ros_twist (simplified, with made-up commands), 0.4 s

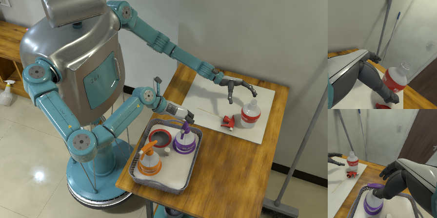R 505 36 1045, 5 48 -88, 100 0 5, 42, tips 15 18 124, 21 75 126, 4 75 125. L 644 367 917, 76 -55 -34, -58 -81 1, 96, tips 16 18 120, 21 -112 121, 4 -112 122. Base. Camera 895 -760 2151, -33 55 -77, 85 52 0

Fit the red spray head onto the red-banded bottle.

right_twist: {linear: {x: 0.000, y: 0.000, z: 0.000}, angular: {x: 0.00, y: 0.00, z: 0.00}}
right_gripper: {position: 0.042}
right_thumb: {thumb_x: 0.000, thumb_y: 0.000, thumb_z: 0.000}
right_index: {index_x: 0.000, index_y: 0.000, index_z: 0.000}
right_middle: {middle_x: 0.000, middle_y: 0.000, middle_z: 0.000}
left_twist: {linear: {x: 0.031, y: -0.016, z: -0.015}, angular: {x: 0.00, y: 0.00, z: 0.00}}
left_gripper: {position: 0.096}
left_thumb: {thumb_x: 0.000, thumb_y: 0.000, thumb_z: 0.000}
left_index: {index_x: 0.000, index_y: 0.000, index_z: 0.000}
left_middle: {middle_x: 0.000, middle_y: 0.000, middle_z: 0.000}
cmd_vel: {linear: {x: 0.000, y: 0.000}, angular: {z: 0.000}}
